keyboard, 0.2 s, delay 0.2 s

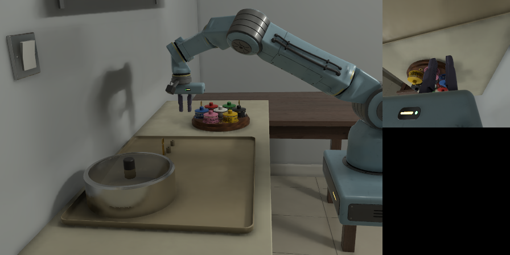R -47 347 1322, -1 100 0, -99 -1 16, 18. Base. Camera 457, -2 30 95, 100 5 0

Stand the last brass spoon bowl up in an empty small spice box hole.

> a13 f1 s45
